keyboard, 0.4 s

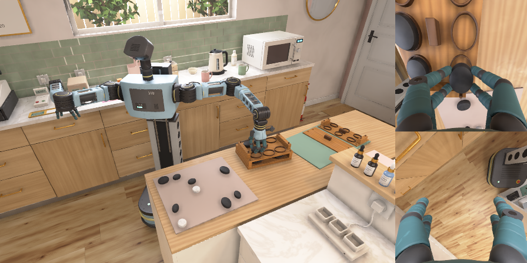R -894 735 1385, 0 100 0, 99 0 -16, 112, tips 19 -66 131, 19 66 131, -19 66 131, -19 -66 131. L 298 802 1054, -1 100 0, 27 0 -96, 30, tips 19 23 130, 19 -23 130, -19 -23 131, -19 24 131. Base. Camera 916, -2 54 84, 100 4 0

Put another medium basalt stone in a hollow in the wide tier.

L> a1 f4 x15
